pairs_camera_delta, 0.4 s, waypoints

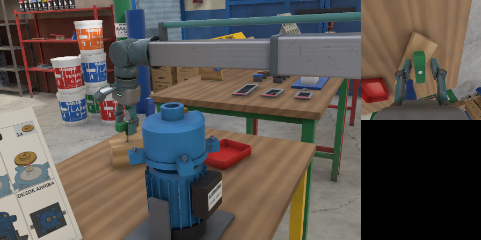R -164 20 1027, -7 90 43, -75 -33 57, 46. Base. Camera 451, -5 -95 -31

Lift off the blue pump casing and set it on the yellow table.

position x=+6 y=-73 z=-35 rotation rx=+0.1 ry=-0.1 rz=+0.2 grip=-4 | base forward=+0 left=+0 turn_left=+0.0
